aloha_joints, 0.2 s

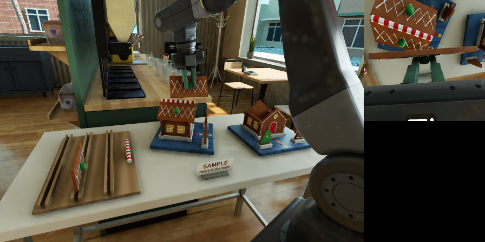R joints 1 38 65 -8 81 21, 614 -102 246, -8 -14 -99, -34 -93 16, 21. Torso joints 441. Base. Camera 44 390 429, 71 -57 -41, -61 -79 4
[0.011, 0.672, 1.129, -0.144, 1.416, 0.367, 0.19, 0.441, 0.000, 0.000, 0.000]

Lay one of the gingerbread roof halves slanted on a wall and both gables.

[0.084, 0.679, 1.101, -0.110, 1.492, 0.445, 0.14, 0.441, 0.000, 0.000, 0.000]
